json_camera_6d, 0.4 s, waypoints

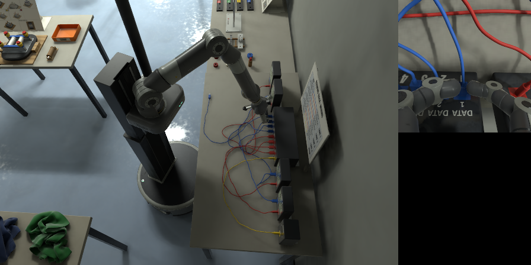R 423 -104 1718, 51 44 74, 7 -88 47, 7, tips 0 -18 158, 30 126 155, 0 13 160, -30 128 154. Base. Camera 1507, -8 -51 -86
{"arm": {"position": [0.423, -0.104, 1.718], "rotation": [-0.859, 0.184, 0.477, 0.074, -0.878, 0.473], "gripper": 0.007, "thumb": [0.000, -0.018, 0.158], "index": [0.030, 0.126, 0.155], "middle": [0.000, 0.013, 0.160], "ring": [-0.030, 0.128, 0.154]}, "base": [0.000, 0.000, 0.000]}

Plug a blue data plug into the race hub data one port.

{"arm": {"position": [0.417, -0.108, 1.712], "rotation": [-0.859, 0.188, 0.477, 0.070, -0.879, 0.471], "gripper": 0.015, "thumb": [0.000, -0.023, 0.158], "index": [0.030, 0.126, 0.155], "middle": [0.000, 0.018, 0.160], "ring": [-0.030, 0.131, 0.150]}, "base": [0.000, 0.000, 0.000]}
